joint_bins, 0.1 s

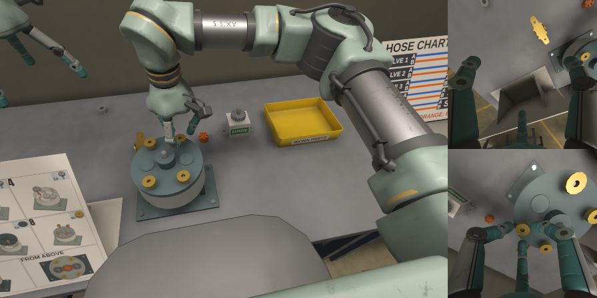R joints 94 9 -86 95 -124 116 123, 461 27 182, 0 0 -100, -24 97 0, 35, tips 0 -26 146, 22 12 146, -22 13 146. L joints 120 39 -110 77 -106 117 -94, 554 287 308, 0 0 -100, 0 -100 0, 142, tips 0 82 147, 71 -41 147, -71 -41 147. Torso joints 343. Camera 101 -12 570, 60 -11 -79, -18 -98 0

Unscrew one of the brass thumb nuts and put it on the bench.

127 128 127 128 127 127 128 65 128 128 128 128 128 128 128 128 128 128 128 128 128 128 128 128 255 128 128 128 128 128 128 128 128 128 128
